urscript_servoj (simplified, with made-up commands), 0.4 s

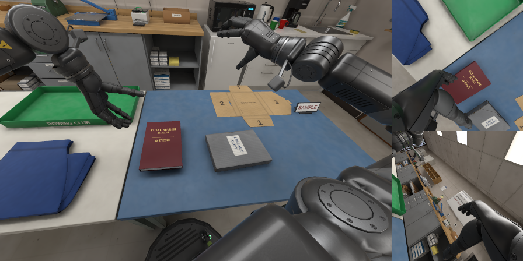R joints 78 104 -52 126 70 -16 12, 475 -376 349, 83 1 -56, 50 46 74, 96, tips 15 -12 123, 21 106 124, 4 106 125, -13 107 122, -28 104 102. L joints 110 19 -86 79 -66 87 -49, 496 -45 215, -29 -78 -55, -21 -51 83, 96, tips 15 12 123, 21 -106 124, 4 -106 125, -13 -107 122, -28 -104 102. Torso joints 208. Base. Camera 127 -43 490, 55 -36 -76, -49 -87 6
right: servoj([1.3640, 1.8113, -0.9017, 2.1981, 1.2265, -0.2816, 0.2094])
right: rq_move(0)
right: set_thumb([0.015, -0.012, 0.123])
right: set_index([0.021, 0.106, 0.124])
right: set_middle([0.004, 0.106, 0.125])
right: set_ring([-0.013, 0.107, 0.122])
right: set_little([-0.028, 0.104, 0.102])
left: servoj([1.9157, 0.3345, -1.4941, 1.3748, -1.1453, 1.5187, -0.8576])
left: rq_move(0)
left: set_thumb([0.015, 0.012, 0.123])
left: set_index([0.021, -0.106, 0.124])
left: set_middle([0.004, -0.106, 0.125])
left: set_ring([-0.013, -0.107, 0.122])
left: set_little([-0.028, -0.104, 0.102])
set_torso([0.208])
set_base([0.000, 0.000, 0.0000])

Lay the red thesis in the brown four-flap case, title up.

right: servoj([1.6482, 1.6574, -1.2138, 2.1672, 0.8537, 0.0742, 0.0158])
left: servoj([1.9176, 0.3348, -1.4934, 1.3752, -1.1444, 1.5203, -0.8567])
set_torso([0.207])
